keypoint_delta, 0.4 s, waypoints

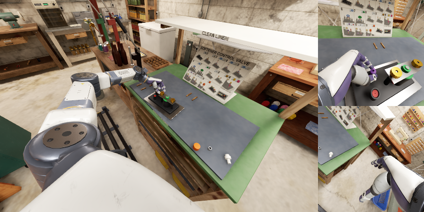R 420 207 -97, 0 100 0, 60 0 80, 96, tips 15 -12 123, 21 106 124, 4 106 125, -13 107 122, -28 104 102. L 23 492 587, 44 71 -56, -79 0 -62, 6, tips 17 -32 124, 16 -61 125, 6 -45 63, -11 -43 56, -22 -42 51. Base. Head 37 47. Camera 1402, 0 73 68, 100 0 0

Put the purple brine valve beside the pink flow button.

R500500499 L500499499505500504495500496t501488496i502512496m500500500r500500500l501501500 B500500500 E500500
